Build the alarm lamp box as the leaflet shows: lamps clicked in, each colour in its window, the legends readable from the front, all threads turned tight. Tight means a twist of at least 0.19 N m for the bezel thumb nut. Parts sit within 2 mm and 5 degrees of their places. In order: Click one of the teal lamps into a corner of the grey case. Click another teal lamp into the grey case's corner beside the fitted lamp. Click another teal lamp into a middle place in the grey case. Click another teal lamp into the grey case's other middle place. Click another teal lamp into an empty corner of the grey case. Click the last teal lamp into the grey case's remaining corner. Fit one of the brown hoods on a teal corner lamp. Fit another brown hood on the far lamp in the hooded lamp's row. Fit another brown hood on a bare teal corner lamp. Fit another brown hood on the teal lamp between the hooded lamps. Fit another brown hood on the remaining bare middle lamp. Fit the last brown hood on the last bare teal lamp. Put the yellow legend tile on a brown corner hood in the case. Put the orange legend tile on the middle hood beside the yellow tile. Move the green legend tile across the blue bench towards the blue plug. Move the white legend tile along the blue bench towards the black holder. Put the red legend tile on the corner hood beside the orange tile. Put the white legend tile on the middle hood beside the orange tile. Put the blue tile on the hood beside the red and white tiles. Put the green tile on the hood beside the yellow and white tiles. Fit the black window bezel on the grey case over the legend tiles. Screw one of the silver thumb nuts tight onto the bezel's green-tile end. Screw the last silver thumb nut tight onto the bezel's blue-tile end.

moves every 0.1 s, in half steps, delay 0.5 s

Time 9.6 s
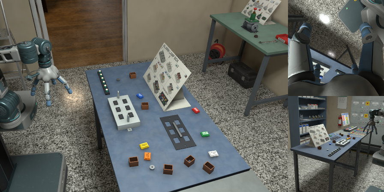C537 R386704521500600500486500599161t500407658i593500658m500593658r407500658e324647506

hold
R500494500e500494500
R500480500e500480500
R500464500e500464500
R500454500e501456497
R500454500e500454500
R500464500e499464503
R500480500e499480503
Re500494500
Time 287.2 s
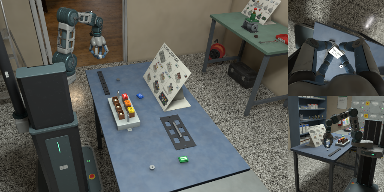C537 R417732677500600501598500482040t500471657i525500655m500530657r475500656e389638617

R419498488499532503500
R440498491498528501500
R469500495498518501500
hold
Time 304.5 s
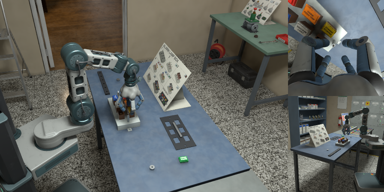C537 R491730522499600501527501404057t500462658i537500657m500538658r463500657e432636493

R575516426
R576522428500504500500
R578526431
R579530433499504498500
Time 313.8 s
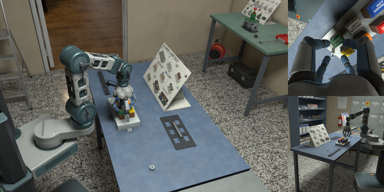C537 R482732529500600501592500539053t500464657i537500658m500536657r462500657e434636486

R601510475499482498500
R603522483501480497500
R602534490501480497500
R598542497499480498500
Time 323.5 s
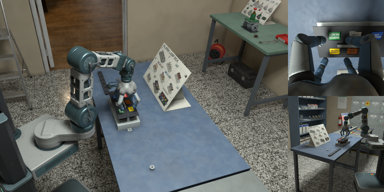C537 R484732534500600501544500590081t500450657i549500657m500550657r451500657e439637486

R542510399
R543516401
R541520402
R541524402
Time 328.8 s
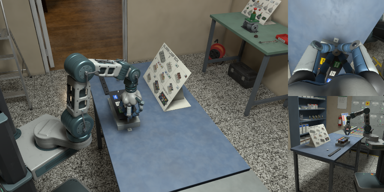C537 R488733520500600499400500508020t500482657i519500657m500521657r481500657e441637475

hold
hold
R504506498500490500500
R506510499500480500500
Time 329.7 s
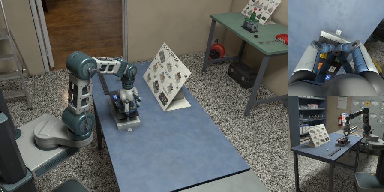C537 R485735526500600500400500503020t500482657i519500657m500521657r481500657e442638479

R499516498500478500500i484501491r516501491
R499516498500486500500i484501492r516501492
Ri484501492r516501492
Ri485501493r516501492
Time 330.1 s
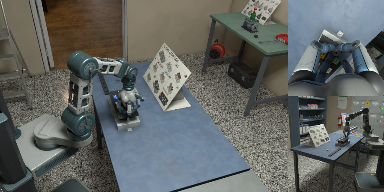C537 R486737526500600500401500485019t500482657i519500657m500520657r481500657e442638479

Ri485501493r516501492
Ri485501493r516501492
R499510498i485501493r516501492
R499506498i485501493r516501492
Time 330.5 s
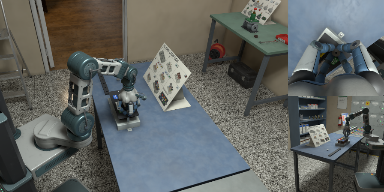C537 R486737526501600501404501472019t500482657i518500656m500520656r481500656e443638479

R500504500i485501493r516501492
R502504499i485501493r516501492
R503506501i485501493r516501492
R501506502i485501493r516501492
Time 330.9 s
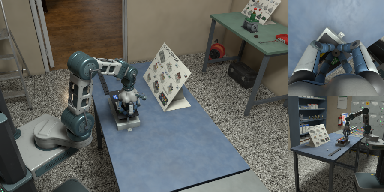C537 R486737526501600501404501472019t500482657i519500656m500520656r481500656e443638479

R499504503i485501493r516501492
R496504502i485501493r516501492
R496506500i485501492r516501492
R495506498i484501492m499482491r516501492
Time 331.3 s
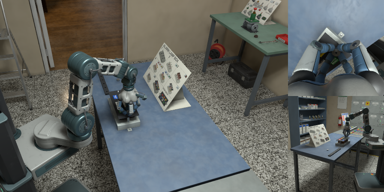C537 R486737526500600500404500472019t500482657i519500656m500520657r481500656e443638479

R496506497i485501492m499482491r516501492
R500502496i485501493m499482491r516501492
R503498496
R505498497i485501492m499481490r516501492
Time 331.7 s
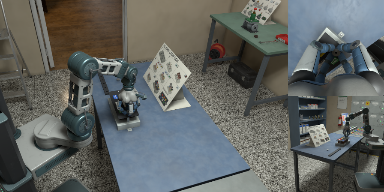C537 R486737526501600500404501472019t500482657i519500656m500520657r481500656e442638479

R504500500t500509496i487501494m499484492r514501494
R505500502500500500500t500508497i489501495m499486493r512501495
R504500503t500509496i488501494m499484492r514501493
R501500502t500510495i486501493m499482491r517501492
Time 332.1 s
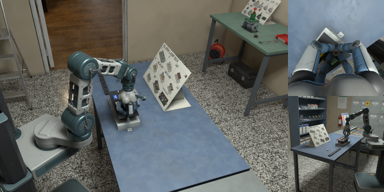C537 R486738526500600500404501472019t500482657i519500656m500520657r481500656e442638479

R498502501500500500500i485501493m499480490r518501491
R500506500i485501493m499481490r517501492
R500508500t500510495i485501493m499481490r517501492
Ri485501493m499481490r517501492
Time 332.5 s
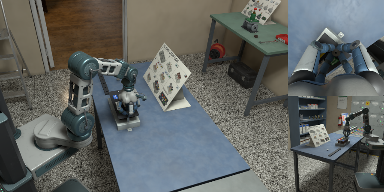C537 R486738526500600500404500472020t500482657i519500656m500521657r480500657e443638479

Ri485501492m499481490r517501491
Rt500508496i487502494m499483491r514502493
Rt500509496i486502493m499481490r516502492
R502500499500508500500i485502492m499480489r517502491
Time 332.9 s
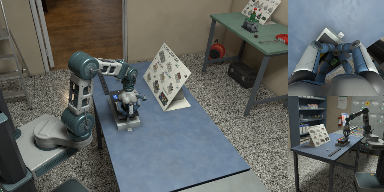C537 R486739526500600500404500472019t500483656i519500657m500521657r481500657e443638480

R503500501500544500500i485502492m499480489r517502491
R503500501500584500500i485502493m498481490r517502492
R503500501500604500500i485502493m498481490r517502492e502500499
R501500502500608500500i485502493m498480490r517502492
R501500502500610500500i484502492m498480490r516502492
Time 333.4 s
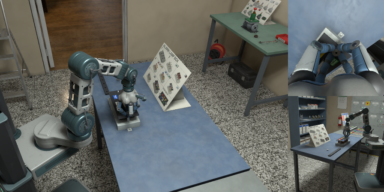C537 R486739526500600500404500474019t500483656i519500657m500521657r481500657e443638480

R501500502501610502500i484502492m498480490r516502492
R504500503501610502500i484502492m498480490r516502492
R504500503500610500500i484502492m498480490r516502492
R504500503500610500500i484502492m498480489r516502492
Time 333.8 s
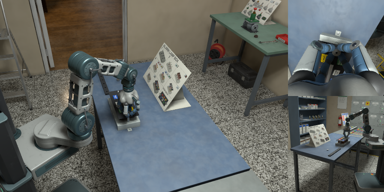C537 R486739526500600500408500539019t500483656i519500657m500521657r481500657e443638480

R504500503500610500500i484502492m498480489r516502492
R504500503500610500500t500510495i484502492m498480489r516502492
R504500503500610500500i484502492m498480489r516502492
R505500502502610499500i484502492m498480489r516502492
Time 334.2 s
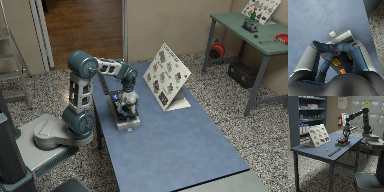C537 R485739526500600500464500593019t500482657i519500657m500520657r481500657e442637481

R505500502502610499500i484502492m498481490r516502492
R505500502500610500500i484502492m498481490r516502492e498500505
R505500502500610500500i484502492m498481490r516502492
R505500502502610499500i484502492m498481490r516502492
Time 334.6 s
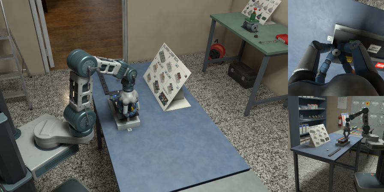C537 R485739526500600500541501591019t500482657i519500657m500520657r481500657e441637483

R505500502502610499500i484502492m498481490r516502492
R505500502500610500500i484502492m498481490r516502492
R505500502500610500500i484502492m498481490r516502492
R505500502499610498500i485502492m498481490r516502492
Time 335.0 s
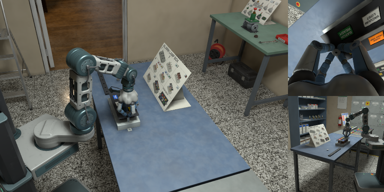C537 R485739526499600500594501535019t500482657i519500657m500520657r481500657e440637484

R504500500499610498500i485502492m498482490r517502492
R504500500499610498500i485502492m498481490r517502491e494498510
R504500500500610500500i485502492m498481490r517502491
R504500500500608500500i485502492m498481489r517502491
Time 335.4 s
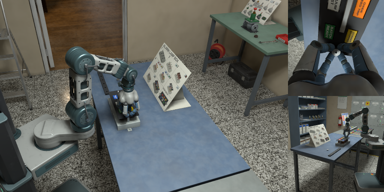C537 R485739526499600500591501458019t500482657i519500657m500520657r481500657e438636487

R504500500499610498500i485502492m498481489r517502491
R504500498499610498500i486502492m498481489r517502491
R504500498499602498500i486502493m498481490r517502492
R504500498500566500500i486502493m498481490r517502492
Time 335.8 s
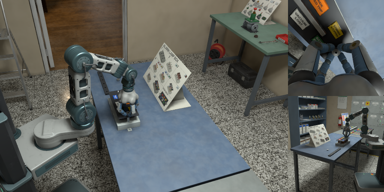C537 R485739526499600500534501406019t500482657i518500657m500520657r480500657e436636490

Ri486502493m498481489r517502491
Ri486502493m498481489r518502491
R503500501499502498500i486502493m498480489r517502491
Ri486502493m498480489r517502491
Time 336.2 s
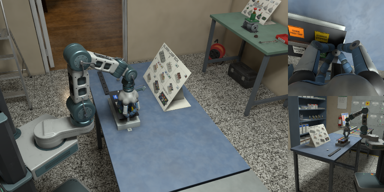C537 R485739526500600500459500409019t500482657i518500656m500520657r480500657e433636494

Ri486502493m498481490r518502491
R502500499500498500500t500505498i493501497m499490495r509501496
R502500499500496500500t500499500i499500500m500500499r500500501
R502500499500494500500t500498500i502500500m500502500r498500500
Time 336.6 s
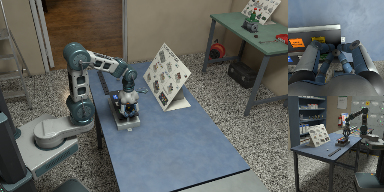C537 R485739526500600501449500414019t500482656i518500656m500520657r480500657e433636494

R502500499500494500500t500496500i504500500m500504500r496500500
R500500500500470500500
R500500500500428500500
R499500498500398500500t500498500m500501500e514502478
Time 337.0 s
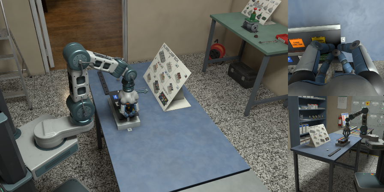C537 R485739526500600501450501413021t500482657i519500657m500521657r480500657e433636494

R499500498500388500500t500498500i502500500
R500500500500386500500r499500500
R501500502500386500500
R500500500500386500500t500499500
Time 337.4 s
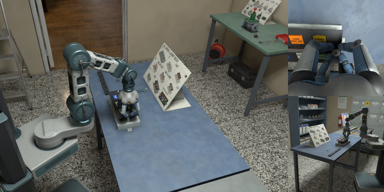C537 R486739526500600501474501404028t500478657i522500657m500525657r476500657e433636493

R499500498500386500500t500499501
R500500500502386499500
R500500500502388499500
R500500500500388500500
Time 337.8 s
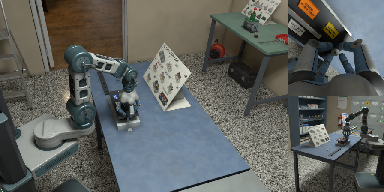C537 R486739526500600500553500415030t500476657i524500657m500525657r475500657e436636489

R500500500500386500500
R500500500500386500500e514502482
R500498500500386500500
R499500498500388500500
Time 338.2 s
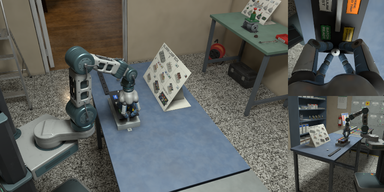C537 R486739526500600500598500482031t500475658i524500657m500525657r475500657e438636486

R501500502500388500500
R500500500500386500500
R500500500500386500500
R500500500500386500500
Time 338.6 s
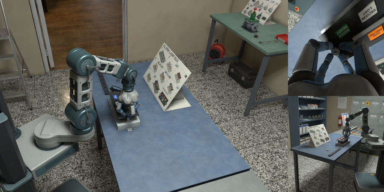C537 R486739526500600500579500561031t500475658i524500657m500525657r475500657e440637483

R500500500502386499500
R500500500502388499500
R500500500500388500500
R500500500499386498500
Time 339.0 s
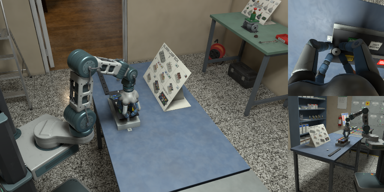C537 R486739526500600500508500600031t500475658i524500657m500525657r475500657e442637482

R500500500499386498500
R500498500502386499500
R500500500500388500500
R500500500500388500500
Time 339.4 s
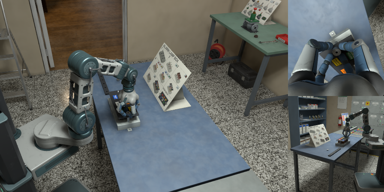C537 R486739526499600500432499574031t500475658i524500657m500525657r475500657e443638481

R500500500500386500500
R500500500502410499500
R500500500500456500500
R500500500500488500500
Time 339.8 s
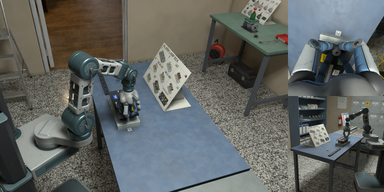C537 R486739526500600500400500499031t500475658i524500657m500525657r475500657e443638480

hold
R499500498
Rt500506500i496500501m500496500r505500500
R500500500500504500500
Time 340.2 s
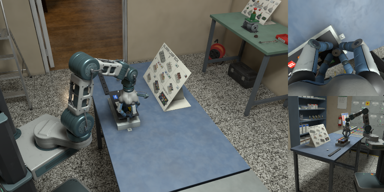C537 R486739526500600500418500442031t500475658i524500657m500525657r475500657e443638479

R500500500500506500500t500506500i496500500m500496500r505500500
R500500500500506500500t500505500i495500500m500495500r502500500
R500500500500514500500t500503499i496500499m500497499r504500499
R500500500500552500500t500505497i492500496m500492496r509500496
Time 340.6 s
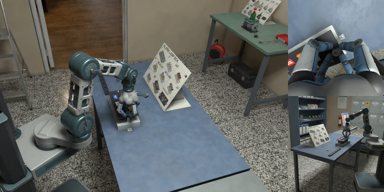C537 R486739526500600500419500442030t500476658i524500657m500524657r476500657e443638479

R500500500500590500500t500508495i488500494m500488493r514500493
R500500500500608500500t500509495i488500493m500487493r514500493e500500500
R501500502500614500500t500509495i487500493m500486493r515500492
R501498502500614500500t500510495i485500492m500484492r516500492
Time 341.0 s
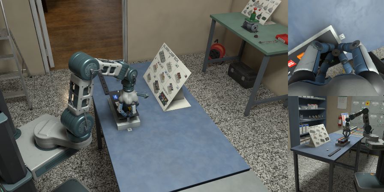C537 R486739526500600500415500447021t500481658i519500658m500521658r478500658e443638479

R501498502500614500500i484500492m500483492r517500491
R501498502500614500500
R501498502500614500500t500510495
R502498504500614500500
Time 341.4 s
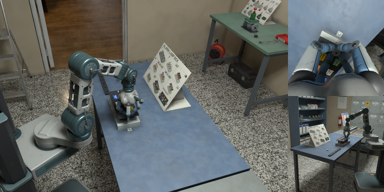C537 R486739526500600500401500517019t500482657i518500657m500521657r480500657e443638479

R504498503500614500500
R504498503500614500500
R504498503500614500500e499500503
R504498503500614500500
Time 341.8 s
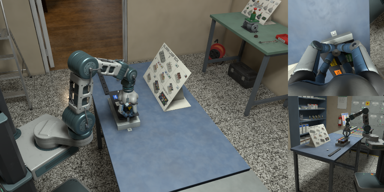C537 R485739526500600500446500584019t500482657i518500657m500520657r481500657e442637481

R505498502500614500500
R505498502500614500500
R504498500502614499500
R504498500502614499500
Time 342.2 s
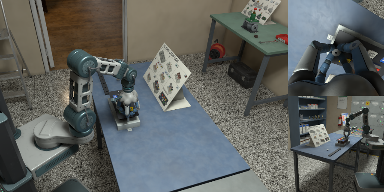C537 R485739526500600500526500597019t500482657i518500657m500520657r481500657e441637482

R504498500500614500500
R504498500500614500500
R504498500500614500500
R504498500500614500500
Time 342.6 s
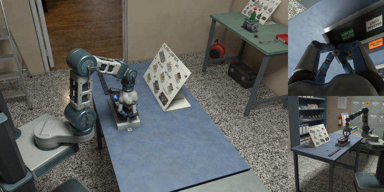C537 R485739526500600500589500546019t500482657i518500657m500520657r481500657e440637484

R504498498500614500500e494498510
R504498498499614498500
R504498498500614500500
R504498498500614500500
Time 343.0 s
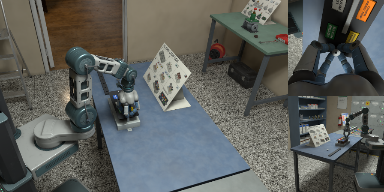C537 R485739526500600500594501466019t500482657i518500657m500520657r481500657e438636487

R502498499500614500500
R502498499500614500500e489502514
R502498499500606500500
R502498499500568500500
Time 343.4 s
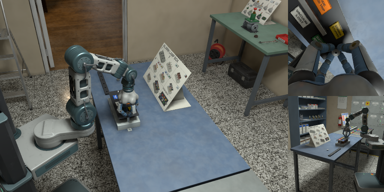C537 R485739526500600500538501408019t500482657i518500657m500520657r480500657e436636490

hold
R500498500500504500500
Rt500509496i486499493m500485493r515499493
Rt500511495i484499492m500484492r517499492
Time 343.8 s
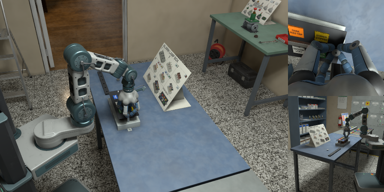C537 R486739526500600501459501409019t500482657i518500657m500520657r480500657e434636493

Rt500505498i492500496m500491496r509500496
R500498500500496500500t500500499i499500500m500499500r500500499
R499498498500494500500t500498500i502500500m500502500r498500500
R499498498500492500500t500496500i504500500m500504500r496500500
R500500500500470500500
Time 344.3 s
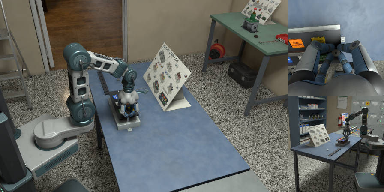C537 R486739526500600501449501414019t500482657i518500657m500520657r480500657e433636494

R500500500499428498500
R500500500499398498500t500498500i502500500m500501500
R499500498500388500500t500498500i502500500
R500500500500386500500t500498500i502500500
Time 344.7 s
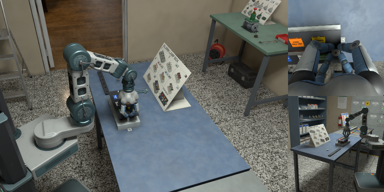C537 R485739526500600501452501412024t500479657i520500657m500522657r477500657e433636493

R502500499500386500500e516500479
R500500500500386500500
R499500498500386500500m500501500
R500500500500388500500
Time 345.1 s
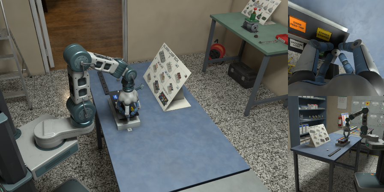C537 R485739526500600500514500401029t500477657i523500657m500524657r476500657e435636491

R501500502500388500500
R500500500500386500500
R500500500500386500500
R500500500500386500500
